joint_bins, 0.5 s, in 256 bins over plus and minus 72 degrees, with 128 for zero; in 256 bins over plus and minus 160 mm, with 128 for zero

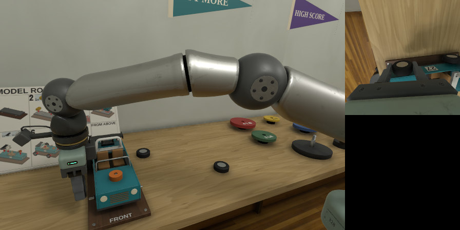R joints -6 63 -6 40 0 75 -26, 763 28 933, 4 -9 -99, 49 -87 10, 54. Torso joints 515. Base. Camera 504 402 1250, 10 -95 -31, -99 -11 3

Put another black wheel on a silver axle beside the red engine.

128 133 128 130 128 122 128 103 128 128 128 128
